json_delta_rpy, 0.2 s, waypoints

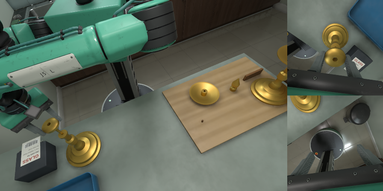R 349 -203 267, 0 1 -100, 0 -100 -1, 110. L 555 -83 245, 0 1 -100, 77 -64 0, 50. Camera 772 263 642, -59 -9 -80, 3 99 -13

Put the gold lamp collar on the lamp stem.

{"right": {"position": {"x": -0.3, "y": -0.2, "z": 0.0}}, "left": {"position": {"x": -0.7, "y": -0.3, "z": -12.6}, "grip": 0.36}}
